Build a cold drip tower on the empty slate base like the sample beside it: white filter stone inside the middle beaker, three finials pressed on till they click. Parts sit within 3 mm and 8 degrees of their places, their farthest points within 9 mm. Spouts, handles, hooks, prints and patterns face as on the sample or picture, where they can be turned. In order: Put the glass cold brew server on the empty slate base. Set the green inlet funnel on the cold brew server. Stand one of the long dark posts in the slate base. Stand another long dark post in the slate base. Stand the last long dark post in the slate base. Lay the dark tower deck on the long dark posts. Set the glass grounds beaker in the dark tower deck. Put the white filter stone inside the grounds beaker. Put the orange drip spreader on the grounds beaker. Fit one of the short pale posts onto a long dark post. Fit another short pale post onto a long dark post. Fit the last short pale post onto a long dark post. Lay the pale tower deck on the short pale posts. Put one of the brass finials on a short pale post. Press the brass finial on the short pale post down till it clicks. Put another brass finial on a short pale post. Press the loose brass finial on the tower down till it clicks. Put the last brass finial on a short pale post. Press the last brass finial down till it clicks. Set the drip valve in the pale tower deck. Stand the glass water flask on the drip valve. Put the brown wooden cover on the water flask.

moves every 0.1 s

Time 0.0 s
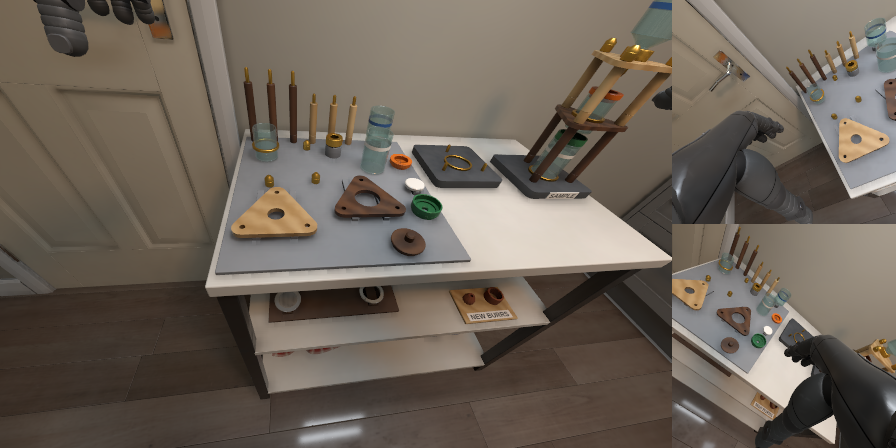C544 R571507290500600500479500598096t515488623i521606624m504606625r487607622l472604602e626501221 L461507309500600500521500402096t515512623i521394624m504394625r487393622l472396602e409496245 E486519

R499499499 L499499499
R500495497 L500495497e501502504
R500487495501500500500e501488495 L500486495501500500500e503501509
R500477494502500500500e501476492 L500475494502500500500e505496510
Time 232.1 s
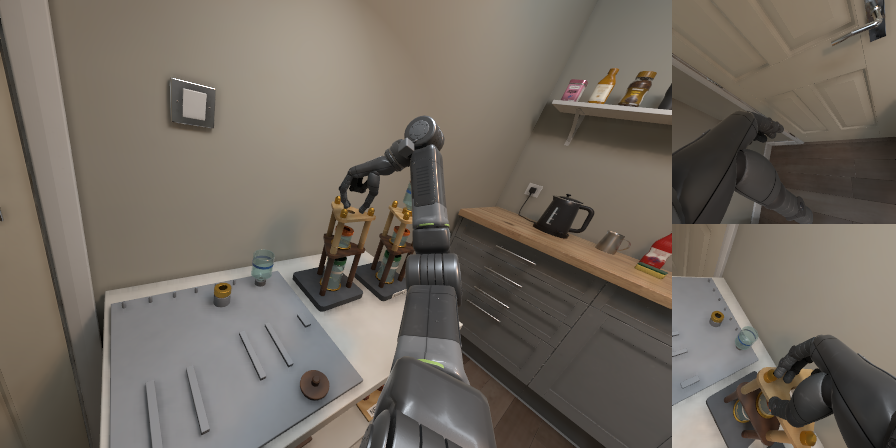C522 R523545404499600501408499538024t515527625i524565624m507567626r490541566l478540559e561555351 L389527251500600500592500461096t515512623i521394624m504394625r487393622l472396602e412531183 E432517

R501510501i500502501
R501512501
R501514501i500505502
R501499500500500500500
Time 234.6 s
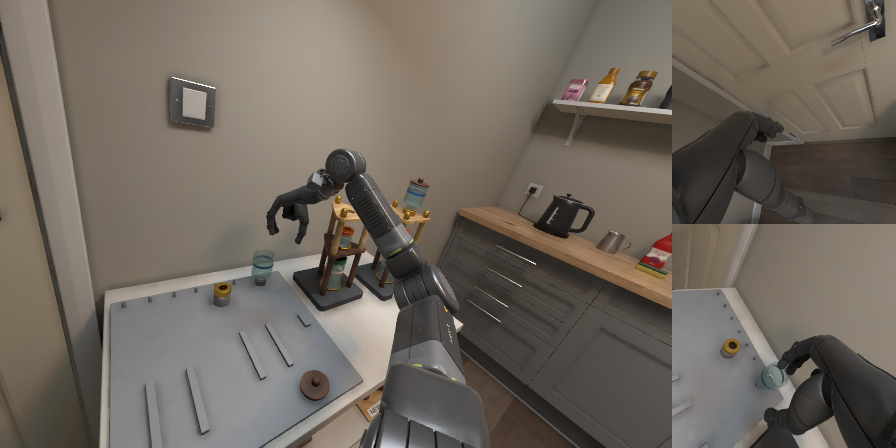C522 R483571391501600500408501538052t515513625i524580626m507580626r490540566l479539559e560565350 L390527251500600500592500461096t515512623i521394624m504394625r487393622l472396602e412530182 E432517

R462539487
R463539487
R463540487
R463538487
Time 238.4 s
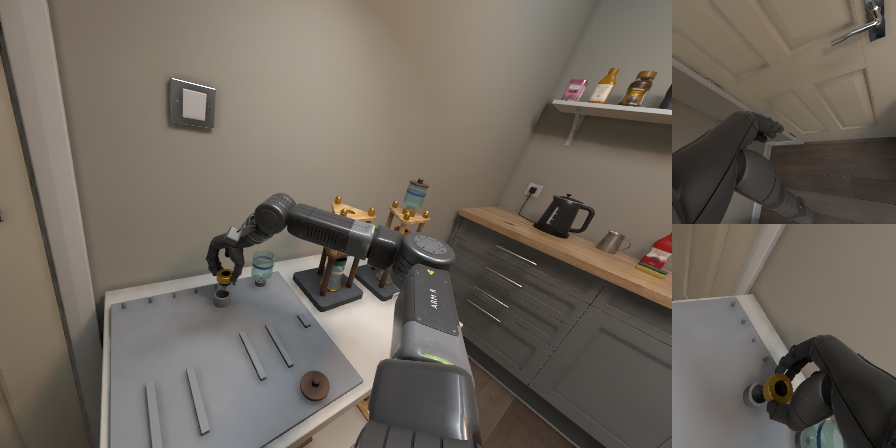C522 R455596382500600501408499539031t515522624i524568625m506569625r490540560l479539554e554550352 L390527251500600500592500461096t515512623i521394624m504394625r487393622l472396602e412531182 E432517

R521454510
R526455511
R529456513r499501498l500501498
R531456514
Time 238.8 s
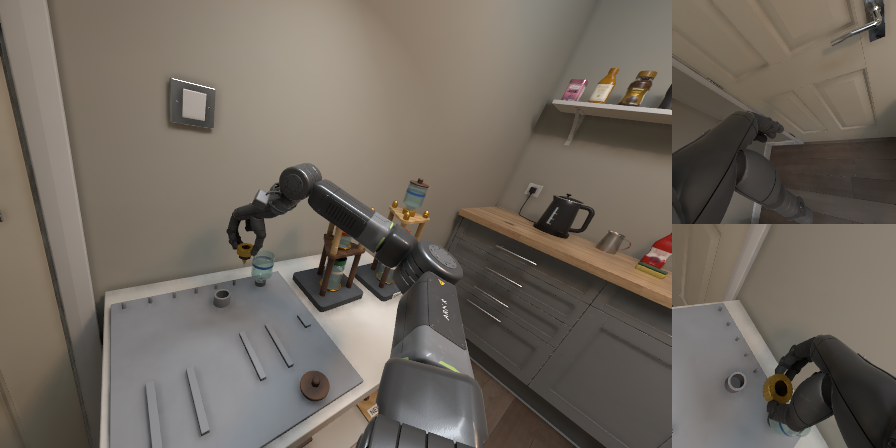C522 R465577388499600500408499539031t515522624i524568625m506569625r490541557l479540552e557553351 L390527251500600500592500461096t515512623i521394624m504394625r487393622l472396602e412531182 E432517

R533457515
R534458515t500514498r500502499l500501500
R534460516
R535461516
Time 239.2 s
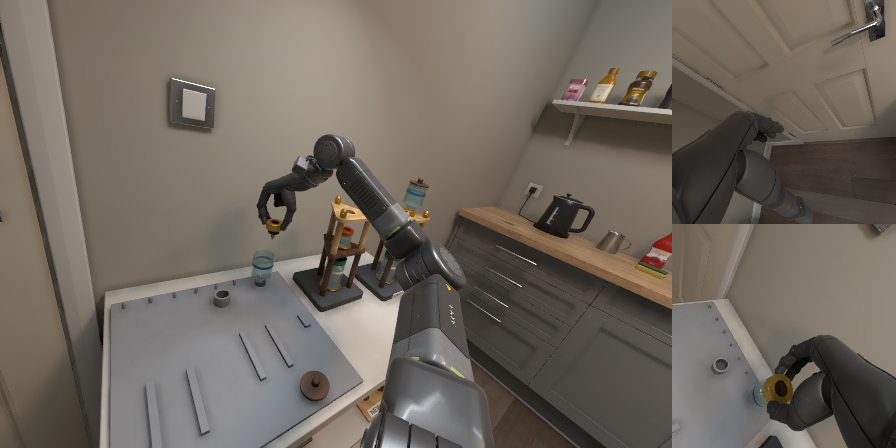C522 R479561394499600500408499539032t515522625i524568625m506569625r490543556l478542551e558552351 L389527251500600500592500461096t515512623i521394624m504394625r487393622l472396602e412531182 E432517

R536462517
R536462517
R538463518
R538465517
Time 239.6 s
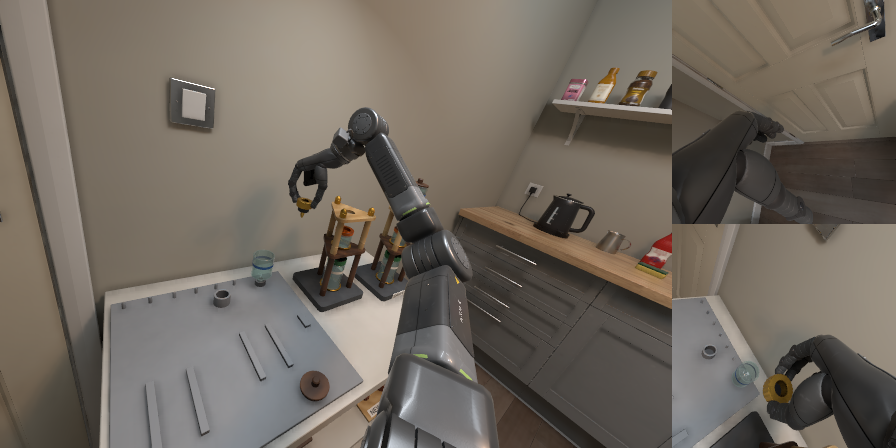C522 R494546402499600500408499539032t515522625i524568625m506569625r490543556l478542551e558545350 L389527251500600500592500461096t515512623i521394624m504394625r487393622l472396602e412531182 E432517

R539468518
R541470519
R541476519
R541481519
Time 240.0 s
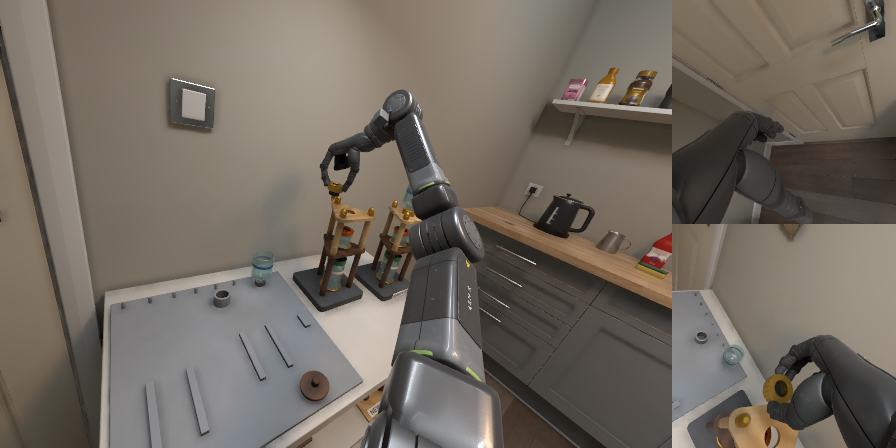C522 R511534411499600500408499539032t515522625i524568625m506569625r490543556l478542551e556532347 L389527251500600500592500461096t515512623i521394624m504394625r487393622l472396602e412531182 E432517

R535496517
R528511513
R518519508
R508517503
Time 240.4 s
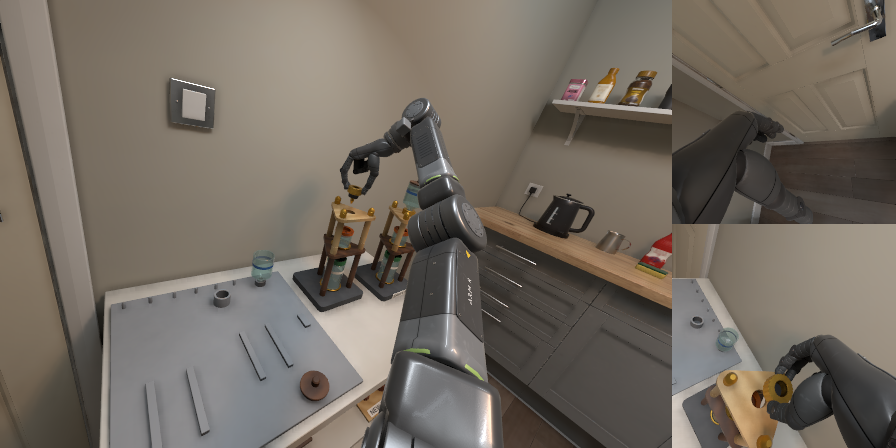C522 R523537417499600500408499539032t515522625i524568625m506569625r490543556l478542551e555530347 L389527251500600500592500461096t515512623i521394624m504394625r487393622l472396602e412531182 E432517

R502509499
hold
R500498497
hold
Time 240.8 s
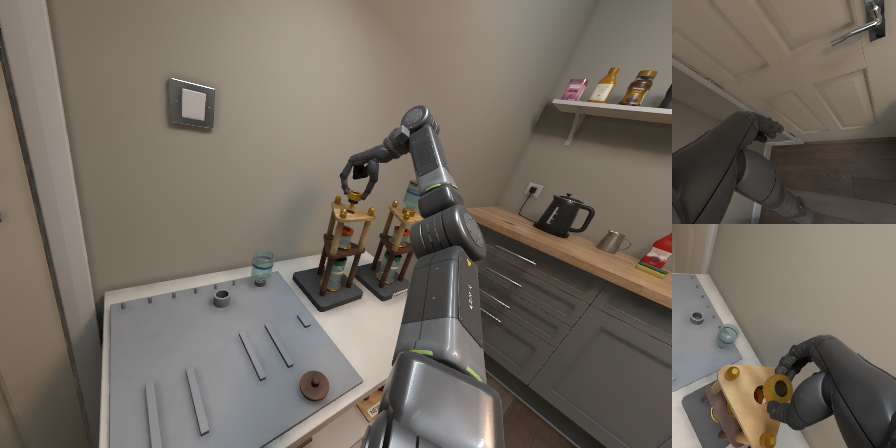C522 R523540417500600500408499539032t515522625i524568625m506569625r490543556l478542551e557533347 L389527251500600500592500461096t515512623i521394624m504394625r487393622l472396602e412531182 E432517

hold
hold
R500499498
R500501498500500499500
R500503498499500498500
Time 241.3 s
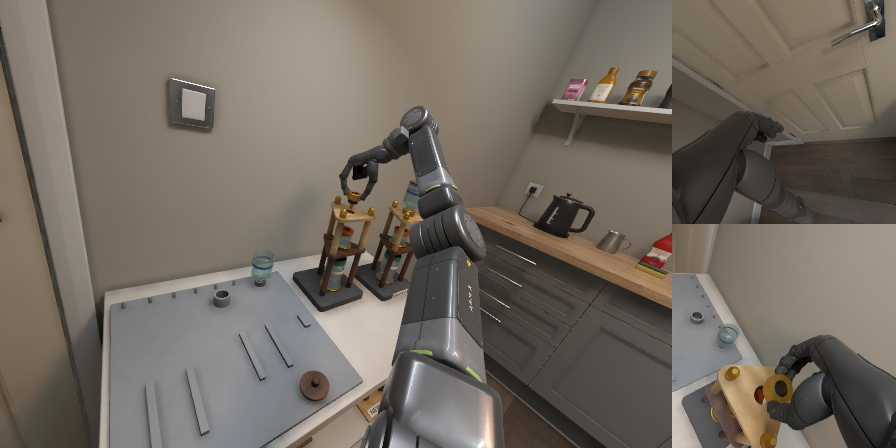C522 R523540417500600500408500539032t515522625i524568625m506569625r490543556l478542551e557533347 L389527251500600500592500461096t515512623i521394624m504394625r487393622l472396602e412531182 E432517

R500504498
R500502498
R500501498
R500501498
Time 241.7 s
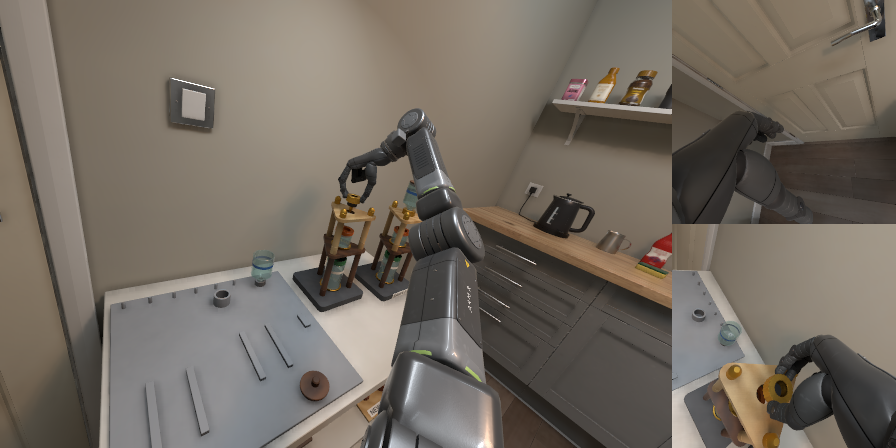C522 R523542417501600499408502539032t515522625i524568625m506569625r490543556l478542551e557534347 L389527251500600500592500461096t515512623i521394624m504394625r487393622l472396602e412531182 E432517

R501503498
R501504498
R501505499
R500504499
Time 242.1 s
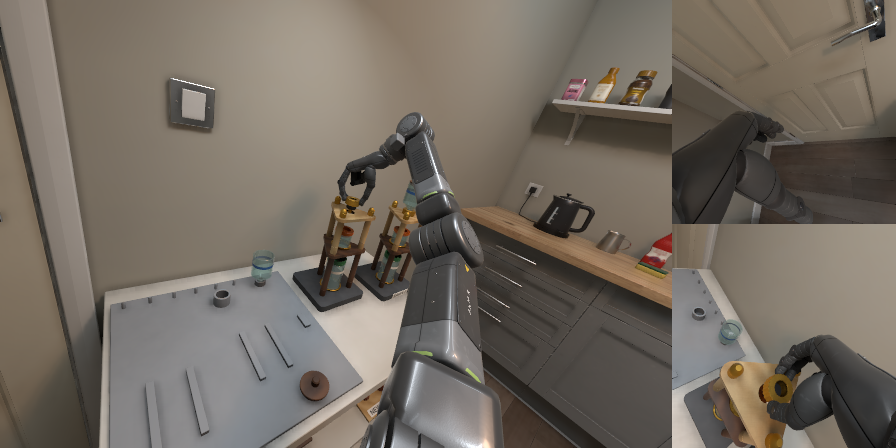C522 R523545417501600499408502539032t515522625i524568625m506569625r490543556l478542551e558537348 L389527251500600500592500461096t515512623i521394624m504394625r487393622l472396602e412531182 E432517

R500504498
R501504498
R501504498
R501504498
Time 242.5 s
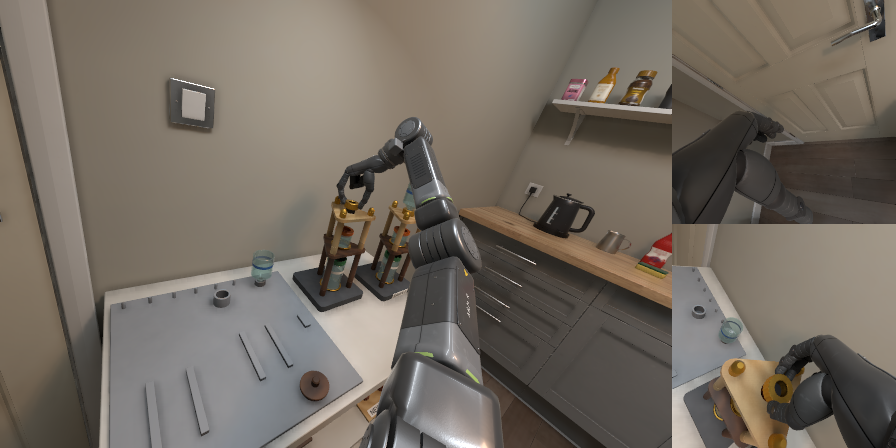C522 R523547418501600499408502539032t515522625i524568625m506569625r490543556l478542551e559540348 L389527251500600500592500461096t515512623i521394624m504394625r487393622l472396602e412531182 E432517

R500504498
R500504498t500514496
R501504498
R501503498
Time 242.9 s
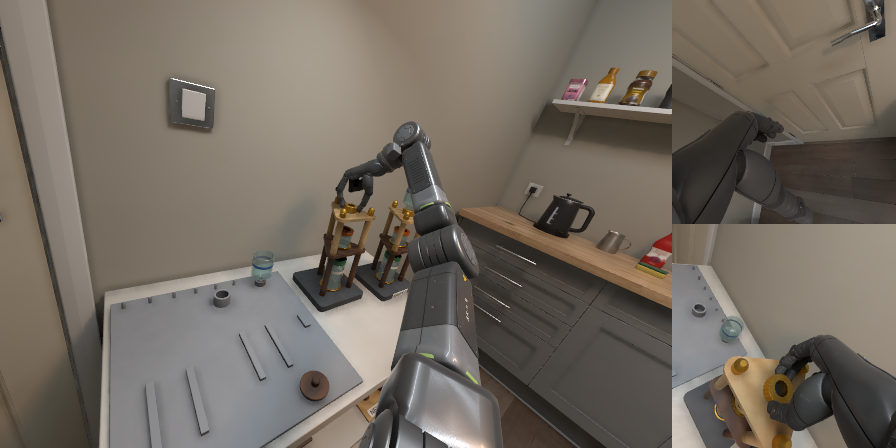C522 R523550418501600499408502539031t514522624i524568625m506569625r490543556l478542551e559543349 L389527251500600500592500461096t515512623i521394624m504394625r487393622l472396602e412531182 E432517

R501503498
R501503498
R501498498
hold
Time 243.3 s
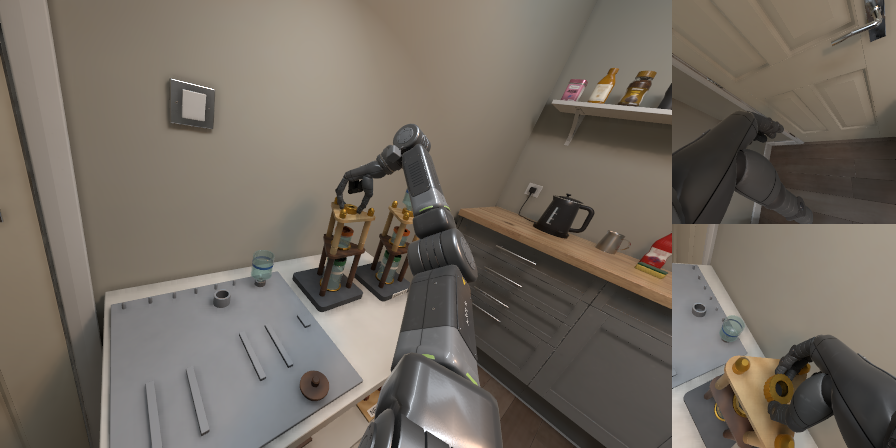C522 R523550418501600500408501539031t514522624i524568625m506569625r490543556l478542551e560544349 L389527251500600500592500461096t515512623i521394624m504394625r487393622l472396602e412531182 E432517

hold
hold
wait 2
Rt501513497i499495499m500494498
Rt500506499i500498499m500497499
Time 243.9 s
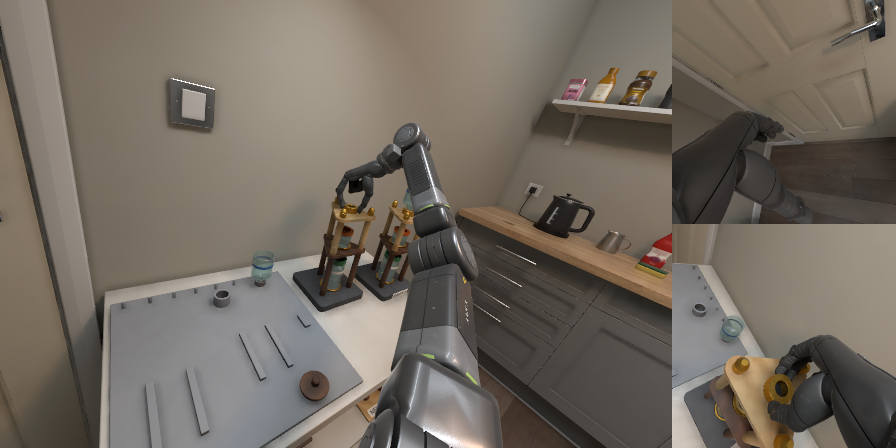C522 R523550418501600499408501539032t514522624i524568625m506569625r490543556l478542551e560543349 L389527251500600500592500461096t515512623i521394624m504394625r487393622l472396602e412531182 E432517

Rt500499500i500501500m500501500
Rt500499500
Rt500498500i500502500m500502500
Rt500498500i500502500m500502500
Rt500496500i500504500m500504500
Rt501492500i500510500m500510500r500498504l501498502
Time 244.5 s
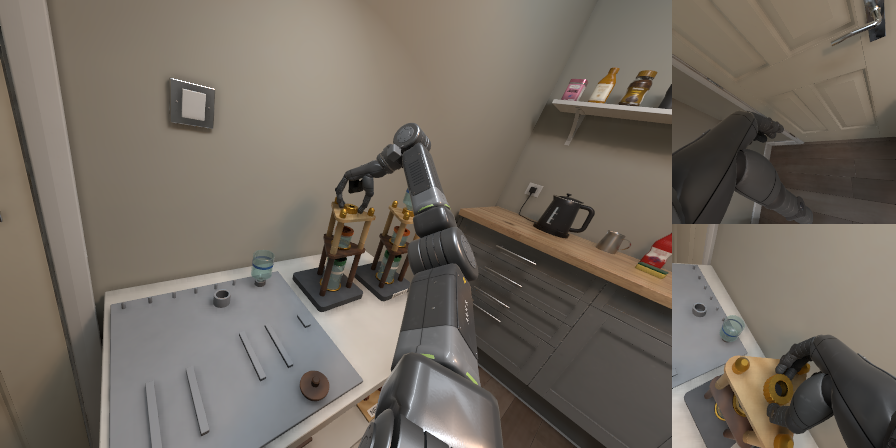C522 R523550418501600499408501539039t514518624i524572625m506572625r490543556l478542551e560543349 L389527251500600500592500461096t515512623i521394624m504394625r487393622l472396602e412531182 E432517

Rt501487500i500515500m500515500r500499503l500499503
Rt501488500i500514500m500514500r500498507l501498506
Ri500509500r500500504
Rt500497500r500500502l500500503
